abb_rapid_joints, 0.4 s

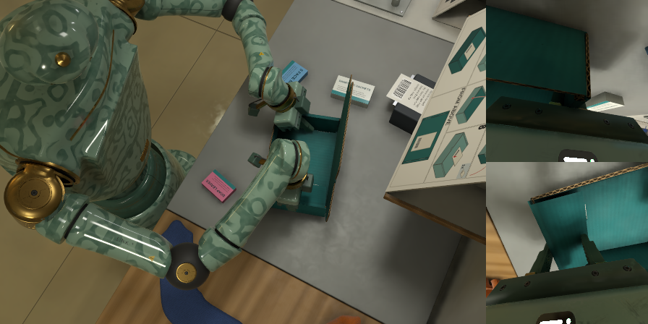R joints 81 13 -66 83 109 -130 108, 563 -54 57, 6 -1 -100, 0 100 -1, 52. L joints 64 35 -62 113 69 -111 100, 561 151 22, 50 2 -87, -1 100 1, 9. Torso joints 216. Base. Camera 636 -414 1161, -18 35 -92, 97 23 -10
T_ROB_R: MoveAbsJ [80.9,13.4,-65.7,83.3,108.6,-130.0,108.1], vmax, fine, tool0;
T_ROB_R: g_MoveTo 51.8;
T_ROB_L: MoveAbsJ [63.7,34.7,-62.4,112.7,69.3,-111.3,99.6], vmax, fine, tool0;
T_ROB_L: g_MoveTo 9.1;
Set_torso [216.4];
Set_base [0.0,0.0,0.0];

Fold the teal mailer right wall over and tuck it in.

T_ROB_R: MoveAbsJ [72.9,16.6,-65.2,91.6,91.6,-122.9,104.8], vmax, fine, tool0;
T_ROB_R: g_MoveTo 41.2;
T_ROB_L: MoveAbsJ [63.0,34.8,-62.8,112.9,67.0,-110.1,99.1], vmax, fine, tool0;
T_ROB_L: g_MoveTo 0.0;
Set_base [0.0,0.1,0.0];
